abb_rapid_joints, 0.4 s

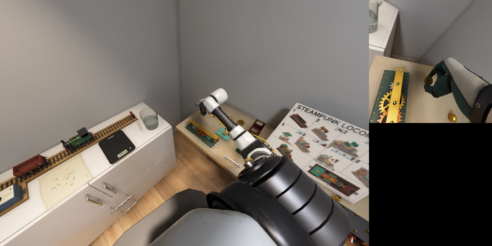R joints 11 43 93 32 -68 19, 491 -496 99, 0 0 -100, 96 -27 0, 10, tips 16 30 124, 15 66 125, 6 45 62, -10 42 56, -22 42 51. Torso joints 435. Base. Head -34 48. Camera 57 -51 676, 55 -38 -75, -57 -82 0
MoveAbsJ [10.9,43.1,93.1,31.6,-67.6,19.0], vmax, fine, tool0;
g_MoveTo 10.3;
Set_thumb [15.6,30.2,124.0];
Set_index [15.2,66.0,124.9];
Set_middle [6.4,45.1,62.4];
Set_ring [-9.9,42.3,56.1];
Set_little [-21.8,41.6,50.7];
Set_torso [435.4];
Set_base [0.0,0.0,0.0];
Set_head [-34.4,48.0];

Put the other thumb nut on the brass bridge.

MoveAbsJ [15.2,34.6,96.8,32.5,-73.5,4.9], vmax, fine, tool0;
g_MoveTo 0.0;
Set_thumb [16.3,41.0,121.2];
Set_index [16.4,56.7,122.7];
Set_middle [6.4,44.3,62.9];
Set_ring [-10.0,42.4,56.0];
Set_little [-21.4,41.6,50.7];
Set_base [-0.2,0.0,0.0];
